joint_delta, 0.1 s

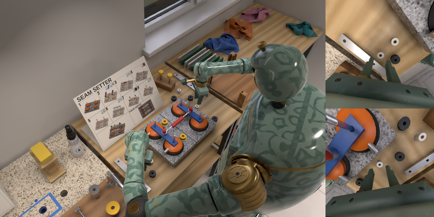R joints 33 55 -42 114 97 -115 37, 391 -307 78, 0 1 -100, 70 -71 -1, 34. L joints 64 37 -80 98 97 -102 18, 450 173 62, -1 0 -100, -96 -28 1, 34. Torso joints 366. Base. Camera 114 613 1123, 30 -57 -77, -87 -49 2

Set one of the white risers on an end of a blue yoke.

R478492503488464529474500 L500500500499500500500500 B500500500
